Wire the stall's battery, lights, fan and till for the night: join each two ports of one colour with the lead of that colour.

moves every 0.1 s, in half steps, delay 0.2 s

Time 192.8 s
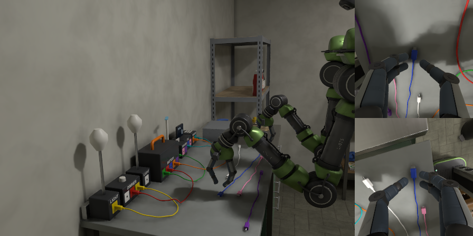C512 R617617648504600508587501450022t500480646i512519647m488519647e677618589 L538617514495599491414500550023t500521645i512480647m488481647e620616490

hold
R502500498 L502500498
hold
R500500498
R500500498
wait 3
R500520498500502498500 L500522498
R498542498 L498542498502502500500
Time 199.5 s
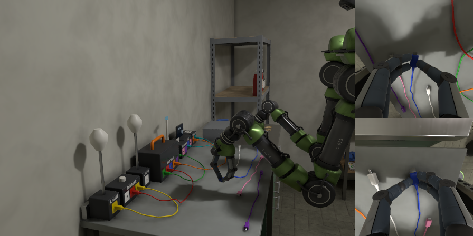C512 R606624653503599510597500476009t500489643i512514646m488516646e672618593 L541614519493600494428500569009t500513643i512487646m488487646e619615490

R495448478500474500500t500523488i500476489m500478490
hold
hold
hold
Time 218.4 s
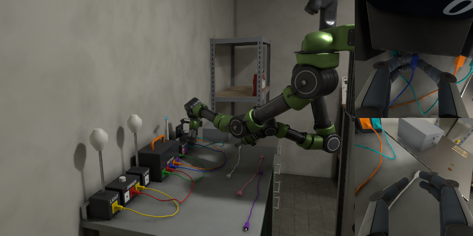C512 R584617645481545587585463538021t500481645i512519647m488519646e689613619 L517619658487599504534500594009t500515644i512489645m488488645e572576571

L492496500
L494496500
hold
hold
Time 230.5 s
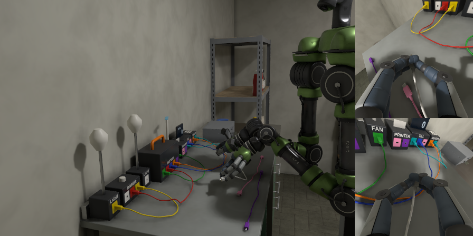C512 R546611595456545578566458562000t500493643i512499643m488514647e652618594 L540612516430549448460535585000t500508644i512502642m488487647e640618476

R407500401502480496500t500516492i500491495m500475487 L388498460504538502500t500472482i500516489m500537476
R407502401502480496500t500520489i500488493m500472485 L386500460504538502500t500471481i500516489m500538475
R407502401504480496500t500523486i500486491m500470483 L384500460504538502500t500473483i500514490m500537476
R405504401504478496500t500526484i500484490m500467481 L384502460504538502500t500479488i500510493m500533480
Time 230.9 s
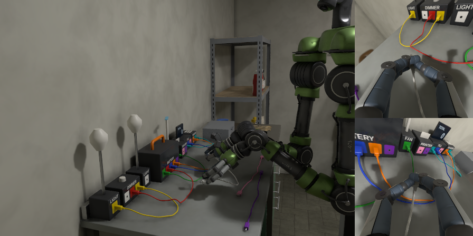C512 R531612579448544573558455568000t500493643i512499643m488514646e638617587 L523612511421550464479533592000t500507643i512504641m488487647e639618481

R405504401504478496500t500529481i500482488m500465478 L382504462504538502500t500484493i500506497m500529484
R405506403502478496500m500464478 L382506464504538502500t500490496i500502499m500525487
R403506405502478496500t500528482 L382506464504538502500t500491497i500501500m500524488
R403508407504478496500 L382508464504538502500t500490496i500502499
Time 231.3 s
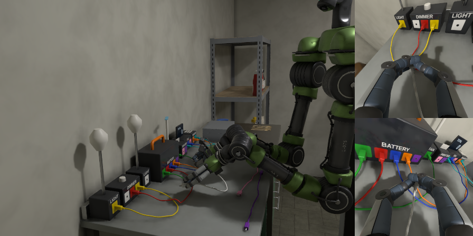C512 R516612563442544569549452572000t500494643i512496641m488514646e625614578 L504612505416550481497531595000t500507643i512504641m488487647e627618484

R401510407504478496500 L384510466504540500500
R401512409504476494500 L386510470504542500500
R401512415504476494500 L394510473504540500500t500486494i500504498m500525487
R402514421504474494500 L405510479504538500500t500487494m500524487
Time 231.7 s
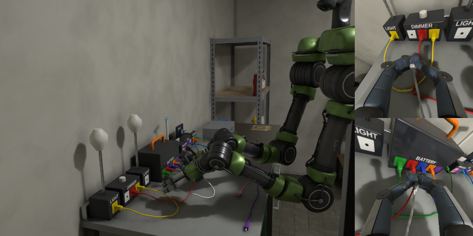C512 R500614548436544563540449576000t500494643i512496641m488514646e613608570 L485614500413550500517529594000t500509645i512503642m488488647e610615483

R410514433504474496500 L423510484502534500500t500488495i500503498m500523488
R421514446502476496500 L439508491502528500500
R448510467502482496500 L464504494502520502500
R471504483 L482500499
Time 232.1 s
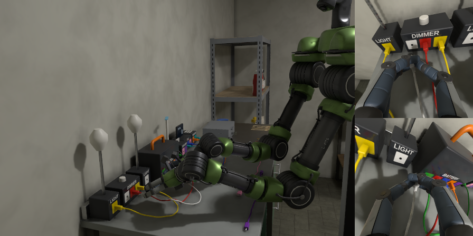C512 R484616535430545555528446579000t500494643i512496641m488514646e601599562 L469617496416550519536527589000t500509645i512503642m488488647e593609479

hold
Rt500523487i500487492m500467480
R502498502498498500500t500518491i500491494m500470483
Rt500512495i500495497m500475487
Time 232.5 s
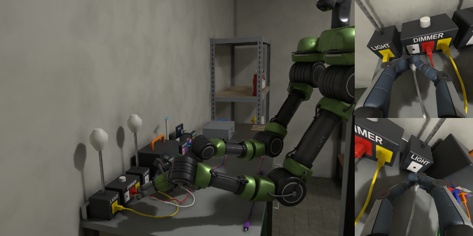C512 R477618530427545551521445580000t500494643i512496641m488514646e596595560 L464617495417549527544526586000t500509645i512503642m488488647e587606477

Rt500508497i500498499m500478489
Rt500509496
hold
hold
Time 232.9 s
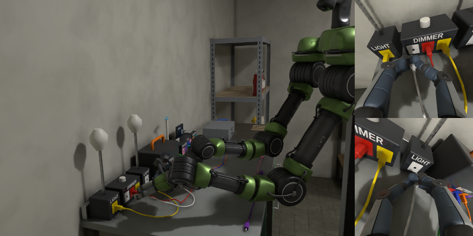C512 R477618530426546550521445581000t500493644i512497642m488514646e596595561 L464617495417549527544526586000t500509645i512503642m488488647e586606477

R504498504t500512495m500480490
L502498504
hold
hold
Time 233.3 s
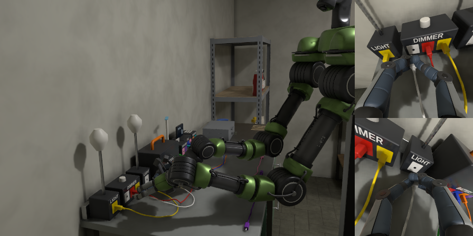C512 R477618530426546550521445581000t500492644i512497642m488513646e596595561 L464617495417549527544526586000t500509645i512503642m488488647e586606477

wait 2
R492504508500496500500 L494504508498504500500
R483510513500492500500 L489508513498506500500
R477512515500492500500 L481510515
R475510515500494500500 L479508513
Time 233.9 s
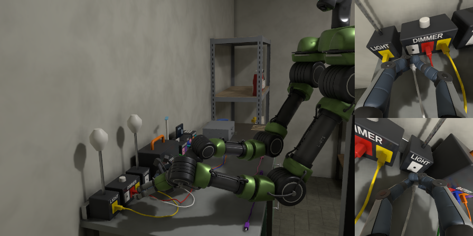C512 R477618530426546549520445581000t500492644i512498642m488513646e596595561 L464617496417549527544526586000t500509645i512503642m488488647e586606477

R481504511 L483506511500502500500
R486502509 L486500509
R490500507 L488498507
R490498507 L490498507
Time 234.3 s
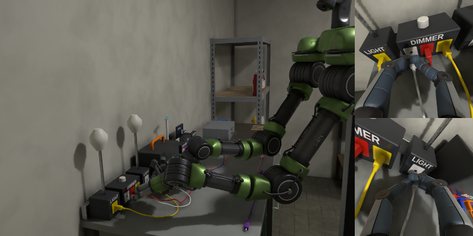C512 R473620532424546547517445582000t500492644i512498642m488513646e594594562 L461619498418550529546527585000t500509645i512503642m488488647e583604477

R490498507 L490500507
R488500509 L488500507
R485500511t500514494i500495497m500478490 L486500507
R481500513t500518491i500492495m500476488 L482500509t500487494i500504497m500525486
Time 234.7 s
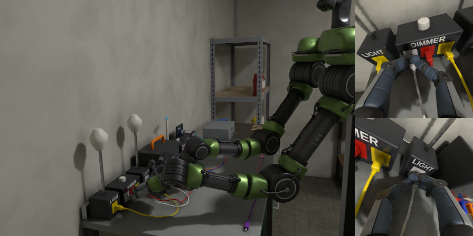C512 R471620533424546547517445582000t500492644i512498642m488513646e593593562 L459620498418549529546527585000t500509645i512503642m488488647e581603477

R477502515t500522488i500489493m500473486 L479502511t500483492i500507496m500527485
R473504517t500525486i500487492m500471484 L475504511t500479489i500509495m500530483
R473504517t500528483i500485490m500468481 L475506513t500475486i500512493m500532481
R471502518t500533475i500483488m500469484 L477502513t500471483i500513491m500534479
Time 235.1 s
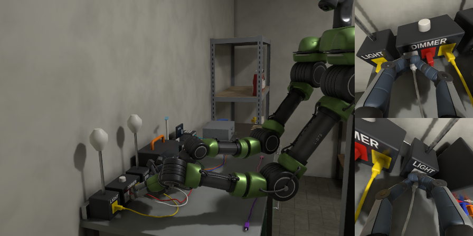C512 R470620533424546546517445582000t500492644i512496642m488513645e591592562 L457619499418549529546527585000t500509645i512504641m488489646e579601477

Ri500484489 L481502511t500469480i500515489m500536477
Rt500531477 L481502511t500466475m500532483
Rt500529479
hold
